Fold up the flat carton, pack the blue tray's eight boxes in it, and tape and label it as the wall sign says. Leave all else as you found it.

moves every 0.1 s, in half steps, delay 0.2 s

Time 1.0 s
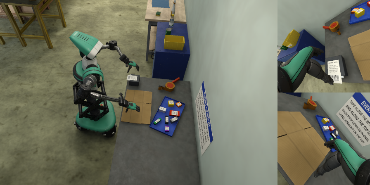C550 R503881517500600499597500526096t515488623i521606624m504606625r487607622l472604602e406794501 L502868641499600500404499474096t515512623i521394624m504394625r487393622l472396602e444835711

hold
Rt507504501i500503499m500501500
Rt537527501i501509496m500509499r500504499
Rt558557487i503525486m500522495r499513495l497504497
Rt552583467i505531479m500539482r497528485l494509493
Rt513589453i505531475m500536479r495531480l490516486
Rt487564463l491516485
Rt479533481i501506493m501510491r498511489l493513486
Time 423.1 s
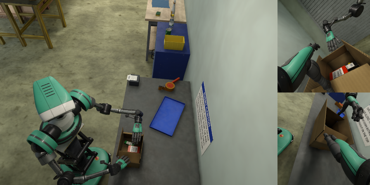C550 R480881381495599490546511588030t555604574i527643597m505653602r482645598l461620588e394848349 L507868431493582444510557582096t515537606i521371607m504370608r487369604l469375583e442862505

R503532523m501504495 L497538477
R503534519m501503496 L497542481
R502534516m501502498 L497542486501500498500
R502530512m501502497 L499540487510500498500
R501524509 L498536488518502499500
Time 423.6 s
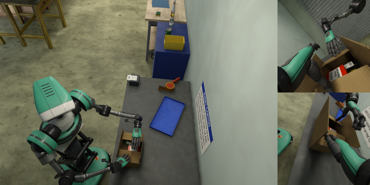C550 R481888385495599490546511588031t555604574i527643597m504655600r482645598l461620588e394850352 L507877426493583444510556582096t515537606i521371607m504370608r487369604l469375583e440864502

L499532487527502498500
R501508503m502501497 L497530486532500496500
R499500497m502502496 L499526487533500494500t499498502
R495494487m502501497 L498524488530500495500
R486480466m502503495 L499518491523500497500
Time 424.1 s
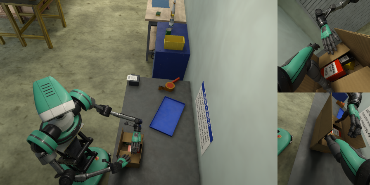C550 R481891386495599491546511588030t555604574i527643597m504654602r482645598l461620588e394851352 L506884424495593464511537592096t515537606i521371607m504370608r487369604l469375583e444861502

R476466442m502501498 L500512494517500496500
R467454423m502500498 L500508496510500498500
R460448420497502501500m501499499 L498508495507500499500
R448446443499510502500m499502497 L500510496512500498500
R434452477499518502500m498501498 L499516497516500498500
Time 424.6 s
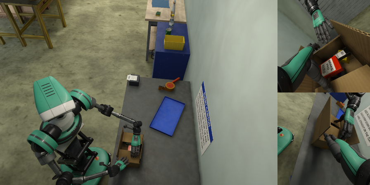C550 R476883374495599490546511588030t555604574i527643597m506654602r482645598l461621588e388849344 L506888423498598481512519597096t515537606i521370607m504369608r487369604l469375583e446860501

R418458509499526502500 L499520497520500498500
R407462530499532502500m499501498 L500522496522502498500
R401464539501536503500m500501498 L500522496518502499500
R404466542501536503500m500502497 L497518497513500499500
R418474550501534503500 L499514497m500501501
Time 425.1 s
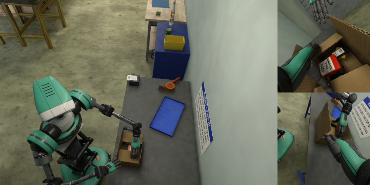C550 R456871373493599490563512577029t555604574i527643597m504652604r482645598l461621588e370851336 L507890423500600495512505599096t515537606i521370607m504369607r487369604l469375583e449857499

R434484564502534501500m500503497 L499512497
R457496582502532501500 Li500499500m500502502
R474508598501530503500m500503496
R485514602501528503500m500502497
R490514596502528501500m500500499 Lm500503502
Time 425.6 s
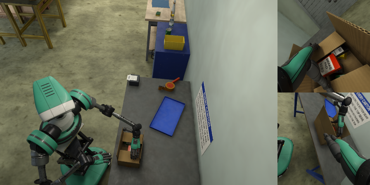C550 R438867389491599493583512555030t555604574i527643597m504654602r482645598l460621588e363855338 L506891423501600498512502599096t515537606i521371607m504368607r487369604l469375583e449857498

R493510573502522501500m500499501 Lt500498502i501498499m500503503
R496508546502514501500
R498504521l500499501
Rl500502497 Li500499499m500504503
hold
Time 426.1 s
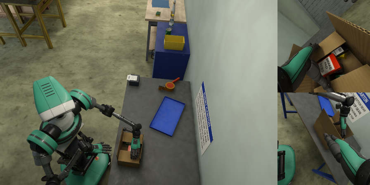C550 R436870408489599495592512538030t555604574i527643597m504654602r482645598l460621588e369861347 L507891423501600498512502599096t515537606i521370607m504369607r487369604l469375583e449857498

Li499501500
L498512499
hold
R503500497 Lm499504503
R503502497
Lt499498501
hold
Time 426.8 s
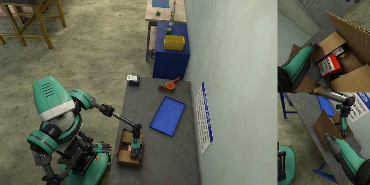C550 R436870408489599496592512538029t555604574i527643597m504653602r482645598l461621588e369861347 L506891423501600498512502599096t515537606i521370607m504369607r487369604l469375583e449857498

Lm500505504
hold
R509500499 L498514499t499497502
R518502503 L498516499
R530506506500498500500 L499520497
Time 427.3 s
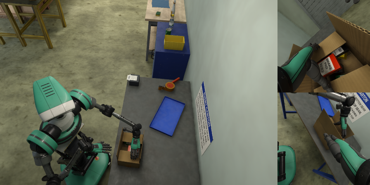C550 R437870408489599496592512538029t555604574i527643597m504653602r482645598l461621588e370861347 L506891423501600498512502599096t515537605i521370607m504370608r487369604l469375583e449857498

R542508509 L499522497t500497503
R553508509500498500500
R557508504501498498500 Lt500496503
R557510498 Lt500496503
R557512493
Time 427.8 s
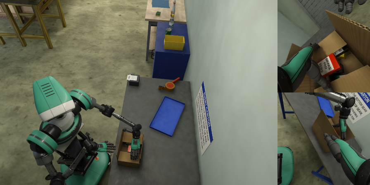C550 R448872411489599495591512540029t555604574i527643597m504653602r482645598l461621588e377860350 L506893423501600498512502599096t515537605i521370607m504370608r487369604l469375583e449858498

R555516493500500500500
R551524491r499502498 Lt500496504
R547534491
R542538492r498502497 Lm500504502
R535540493499500502500r498502497
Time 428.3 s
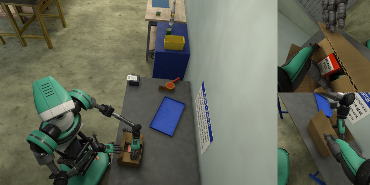C550 R459876409490599495591511540030t555604574i527643597m504653602r484644599l461621588e382859353 L506893423501600498512502599096t514537606i521370607m503370608r487369604l469375583e449858498

R530540495r499501499 Lm500504502
R526544496 Lt501496503m501504503
R521546496r500499501
R514548497
R510548498
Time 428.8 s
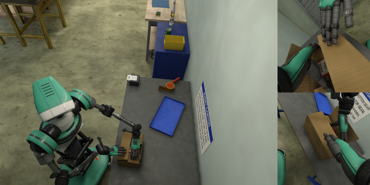C550 R466886408491599496591510540030t555604574i527643597m505654602r482645597l461621588e383860354 L506893423501600498512502599096t515537606i521370607m504370608r487369604l469375583e449858498

R505546498m498500500
R503538499
R503534499
R504528500m497497504 L503514499
Rr501500501 Lm503502502
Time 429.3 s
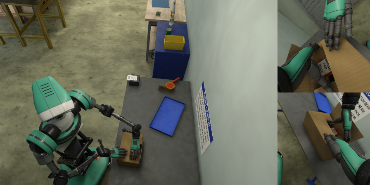C550 R467892408495600497591506540031t555604574i527644596m505656598r482645597l461621588e379862355 L506892423501600498512502599096t514536606i521370607m502371609r487369604l469375583e449858498

Rm497496505
Rm498495506r501499501 Lm503502502
Rm497494507r501498502 L503506499
R503522499i501499501r501498502 L504492500t502498502m503502502
R501522498m497494507r501500500 L506464500
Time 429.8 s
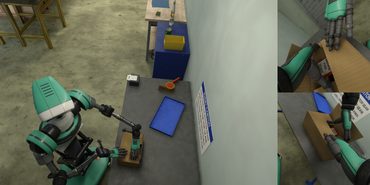C550 R467892408496600497591504540031t555604574i526644596m505656599r482645598l461621588e379862354 L506892423501600498511502599096t515536607i521370607m503370609r487369604l469375583e449858498

R499522497m497493507r501500500 L510432502m503501501
R497522497m497493508 L516406502502498501500t500501500m500499499
L518396503t499502498m498498498
Ri500500501m497493508 L532410502m498498498
Ri500499501 L552436505
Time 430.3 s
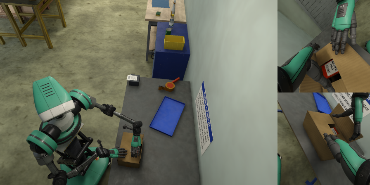C550 R467892408496600497591505541031t555604574i527644596m504656598r482646597l461621588e378862354 L508875423501600500511500599096t516535608i521370607m505371609r487369604l469375583e454852497

Rm498492510 L578470506
Rm498490512r501498502 L598496509
Rm498489512 L596518510500502500500
Rl500499501 L572534509
Ri500499501m497489512l499502497 L536542507
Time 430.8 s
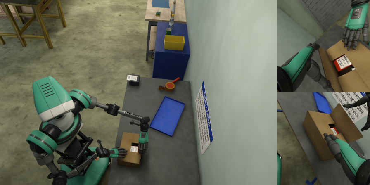C550 R467892408496600497591505541031t555604574i527644596m504656599r482645597l461621588e378862354 L526867425500600500511500599096t515536606i521370607m504370608r487369604l469375583e464839489

L498544506
Rm497489512 L471538507
Rm498487513 L458528508
Rm498487514 L458520506
Rm498486514 L463524506i502501501
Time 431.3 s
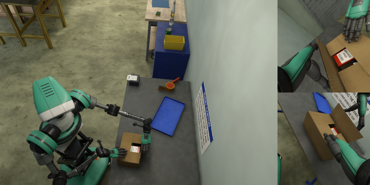C550 R467892408496600497591504541030t555604574i527643597m504655599r482645597l460621588e378862354 L524875427501600499511500599096t514536606i519369606m504370608r487369604l469375583e462843491

Rm498486514 L468530504
Rm498486515 L471536503i504502502
Rm498485515r500501500 L474540504t503500501i504502502
L477544503t503499501
R500524496m499486514 L481546503t502499502i503503503
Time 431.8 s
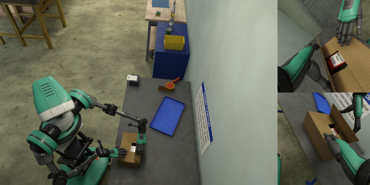C550 R467892408497600497591504541030t555604574i527643597m504655600r482645598l460621588e378862354 L516879428501600500512500599096t515537605i520369606m504370608r487369604l469375583e457850496

Ri500501500m499485515r500500499 L486546503t500499502
Rr500501498 L490546502i501504503
Rm499484516 L493544501t497498502
Ri500500499r500501499 L497538501i499504503
Ri500501498 L500530500t496498501
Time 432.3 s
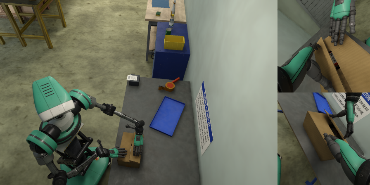C550 R467892408497600497591504541031t555604574i527644597m504655600r483644598l460621588e378862354 L512887429501600500512500599096t519537606i524369607m504370608r487369604l469375583e452854499

Rr500501498l500499501 L503522499t496498501i498504502
R498522495i500501499r499503496l500502497 L504514500t495498501i498503502
R493514497m499482516 L512500498i498503501
R486502498i500501498r500502497 L519482497i498502501
R477484499i501503496m500483516r500501498 L526460496t495498501m500501501
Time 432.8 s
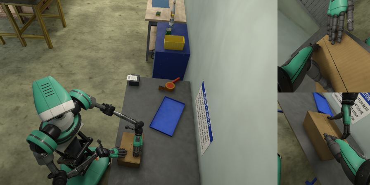C550 R466891408496600497591505541030t555604574i527644597m503655600r482647596l461620589e378862354 L512889429500600499511501599096t516537606i523372608m504369608r487369604l469375583e452855499

R465464501i501502497m501482517 L530444495i497501501
R460446496i500502497m502484514r500502498 L526430496i497501500
R461438490i500502498r500502498 L515416495t502501500i498500500
R469432476m502489508r500502497 L507420499i501498499
R479426461i500502497m501506495r500501498 L503440499t503501499
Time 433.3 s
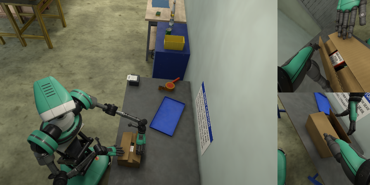C550 R460881407491599496591510540022t555604574i527643598m504638616r482646597l461621588e379861352 L518875428500600500512500599096t512535607i519373608m504370608r487369604l469375583e458848496

R487434458m500513489 L502466501
R493452465i500498502m500514488r500502498 L500486500
R496472479m500510491r500502498 L500496500
R498488490m500506494
Rr500501498
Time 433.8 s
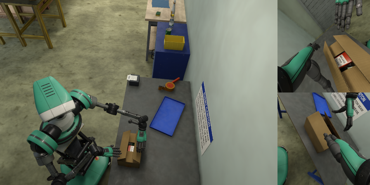C550 R456867399489599495591512540028t555604574i527644596m505650605r482646597l461621588e380856347 L518867428500600500512500599096t515536606i521371607m504370608r487369604l469375583e460846495

hold
hold
Rr500502498
R499500502r500502498
R498500504
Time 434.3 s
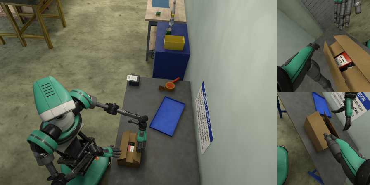C550 R456867399489599495591512540030t555604574i527643597m505654602r483645598l461621588e380856347 L518867428500600500512500599096t515536606i521371607m504370608r487369604l469375583e460845495

Rr499501498
hold
hold
Rr500502498 L504498510500498500500
Rr500502498 L511496526500494500500
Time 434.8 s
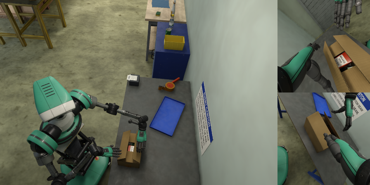C550 R456867399489599495591512540030t555604574i527643597m505654602r482644599l461621588e380856347 L518867428500600500512500599096t515536606i521371607m504370608r487369604l469375583e460846495

L522492550500488500500
Rr500501498l500499501 L531488571500482500500
Rl499502497 L535486586500478500500
L537486593500476500500
Rr500502498 L540486597500474500500
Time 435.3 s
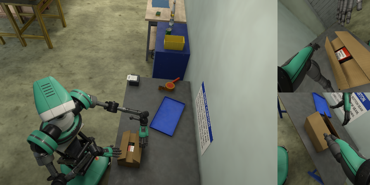C550 R456867399489599495591512540030t555604574i527643597m505654602r482645598l461619590e380856347 L524864441500600500500500600096t515536606i521371607m504370608r487369604l469375583e459845503

Rr500502498 L540486597500474500500
L540484595500476500500
Rr500501498 L539484594500476500500
L538486592502476501500
L533488581502478501500
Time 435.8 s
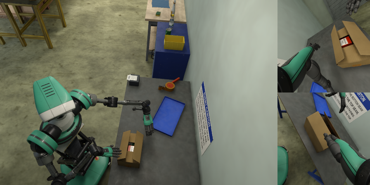C550 R456867399489599495591512540030t555604574i527643597m505654602r482645597l460621588e380856347 L534860468500600499476501597096t515536606i521371607m504370608r487369604l469375583e458841514

Rr500502498 L525490560500484500500
Rr500502498 L517494537500490500500
L508498518
Rr500501498
hold
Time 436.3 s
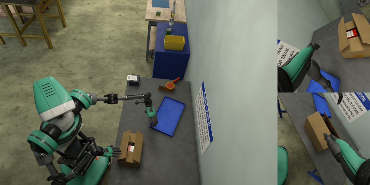C550 R456867399489599495591512540030t555604574i527643597m505654602r482646597l460621588e380856347 L539859479500600500466500594096t515536606i521371607m504370608r487369604l469375583e458838518

hold
Rr500502498
Rr500502498
B500502500
Rr500501498 B499506500
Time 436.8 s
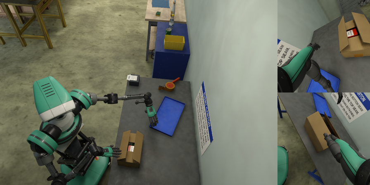C550 R456867399489599495591512540030t555604574i527643597m505654602r482646597l460621588e380856347 L539859479500600500466500594096t515536606i521371607m504370608r487369604l469375583e458838518

B498511500
B498516499
Rr500502498 B497520499
Rr500502498 B497525499
B496529500
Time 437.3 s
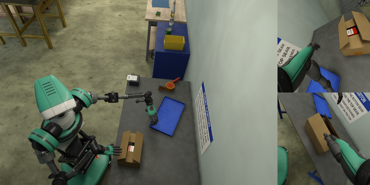C550 R458867406489599495591512540030t555604574i527643597m505654602r483645598l460621588e382856353 L541859486500600500466500594096t515536606i521371607m504370608r487369604l469375583e460838524

Rr500502498 B496533499
L501500503 B495536499
R499498502 B494540499
Rr500499501 B494544499
B493547499
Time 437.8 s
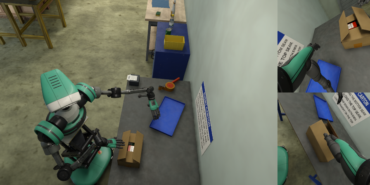C550 R463867421489599495591512540030t555604574i527643597m505654602r482647595l460621588e387856369 L547858501500600500467500594096t515536606i521371607m504370608r487369604l469375583e466838540

Rr500498502 B493550499
Rl500499501 B493552499
Rl500502497 B493554499
B492556499
B492558499
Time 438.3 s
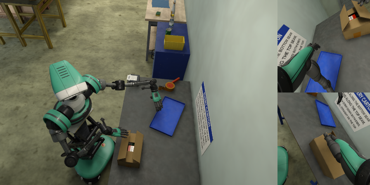C550 R472867448489599495591512539030t555604574i527643597m505654602r483645597l461620589e395856393 L556859527500600500467500594096t515536606i521371607m504370608r487369604l469375583e474838564

B492559498
B492559498
B492559498
B492559499
B492559499
